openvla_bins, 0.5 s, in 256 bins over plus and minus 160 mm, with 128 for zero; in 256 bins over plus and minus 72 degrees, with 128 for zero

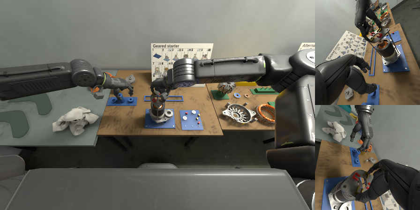R 4 -44 495, 0 56 83, -71 -58 40, 41, tips 12 2 105, 13 74 105, 6 38 53, -9 35 47, -18 35 43. L -158 -45 517, 0 55 83, -82 47 -31, 39, tips 13 -14 104, 20 -65 105, 5 -66 105, -8 -34 56, -18 -33 50. Base. Head 0 56. Camera 621, 0 -56 -83

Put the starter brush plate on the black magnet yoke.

127 127 128 127 125 130 83 129 128 128 128 128 128 128 128 128 128 128 128 128 128 128 128 128 128 128 128 128 123 128 128 128 128 128 128 128 128 128 128 128 128 128 128 128 128 128 128 128 128
